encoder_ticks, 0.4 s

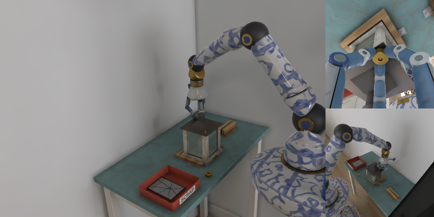R joints -1 33 -12 91 8 57 142, 558 -61 165, 0 1 -100, -91 -42 0, 17, tips 0 -16 147, 15 8 147, -15 9 147. Torso joints 537. Base. Camera -168 1001 773, 61 -69 -40, -77 -64 -7
2034,2421,1913,3081,2141,2699,3664,17,0,-16,147,15,8,147,-15,9,147,537,0,0,2048

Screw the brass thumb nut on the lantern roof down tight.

2010,2426,1880,3079,2161,2706,3899,23,0,-19,146,18,9,146,-18,11,146,537,0,0,2048
